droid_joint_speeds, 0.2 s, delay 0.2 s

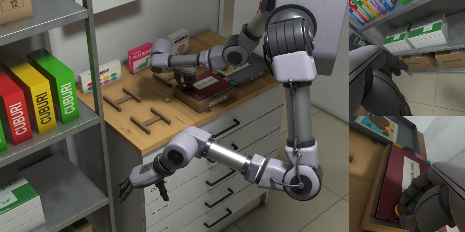R joints 24 5 53 -18 -107 142, 422 -402 71, 0 0 -100, -83 -56 0, 8, tips 10 35 123, 22 62 125, 5 54 123, -11 40 60, -27 38 55. L joints -20 23 123 14 -65 14, 381 348 179, 0 0 -100, -100 0 0, 96, tips 15 12 123, 26 -105 124, 5 -106 125, -16 -106 122, -40 -102 103. Torso joints 781. Base. Camera 66 1365 1239, 18 -79 -59, -98 -22 0

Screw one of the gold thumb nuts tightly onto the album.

[0.00, 0.00, 0.00, 0.00, 0.00, 0.00, 1.00, -0.050, -0.103, 0.044, 0.005, 0.078, 0.026, 0.000, 0.009, 0.002, -0.001, 0.000, 0.006, -0.001, 0.001, 0.000, 0.00, 0.00, 0.00, 0.00, 0.00, 0.00, 0.00, 0.000, 0.000, 0.000, 0.000, 0.000, 0.000, 0.000, 0.000, 0.000, 0.000, 0.000, 0.000, 0.000, 0.000, 0.000, 0.000, 0.000, 0.000, 0.00]
